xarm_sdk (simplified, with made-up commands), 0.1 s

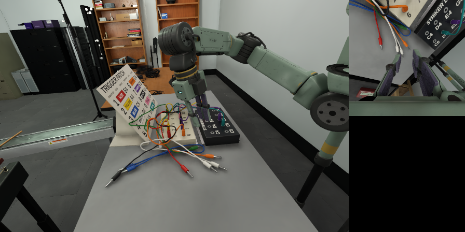R 614 34 177, -25 -10 -96, -57 -79 22, 28. Base. Camera 579 494 447, 22 -84 -49, -97 -22 -6
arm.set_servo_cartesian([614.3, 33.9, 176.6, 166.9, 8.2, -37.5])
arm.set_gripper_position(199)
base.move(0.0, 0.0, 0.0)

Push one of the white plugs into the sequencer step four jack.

arm.set_servo_cartesian([604.0, 60.7, 130.6, 164.1, 19.1, -38.2])
arm.set_gripper_position(121)
base.move(-0.1, 0.1, 0.0)
